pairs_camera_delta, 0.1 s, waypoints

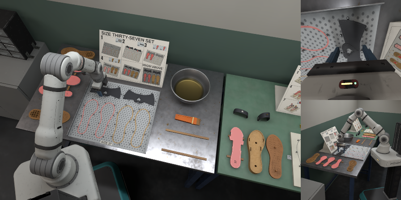R -297 -66 1437, 2 49 87, 23 -85 47, 73. Base. Camera 2105, 0 -48 -88

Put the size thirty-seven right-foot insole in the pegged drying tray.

position x=-18 y=-14 z=-28 rotation rx=-0.1 ry=-0.4 rz=+0.2 grip=-3 | base forward=+0 left=+0 turn_left=+0.0
